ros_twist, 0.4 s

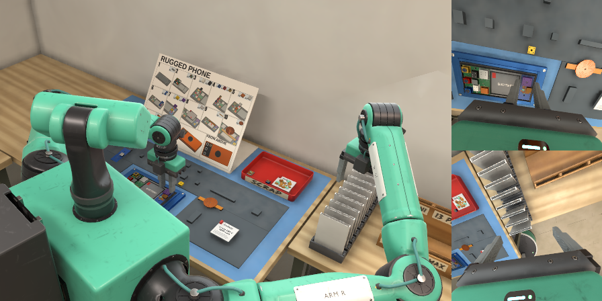R 648 -246 237, 0 0 -100, 0 -100 0, 110. L 435 263 44, 0 0 -100, 18 -98 0, 28. Base. Camera -246 -593 996, 59 54 -60, 70 -72 5

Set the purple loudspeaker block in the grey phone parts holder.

right_twist: {linear: {x: 0.000, y: 0.000, z: 0.000}, angular: {x: 0.00, y: 0.00, z: 0.00}}
right_gripper: {position: 0.110}
left_twist: {linear: {x: 0.001, y: -0.001, z: -0.030}, angular: {x: 0.00, y: 0.00, z: 0.00}}
left_gripper: {position: 0.028}
cmd_vel: {linear: {x: 0.000, y: 0.000}, angular: {z: 0.000}}
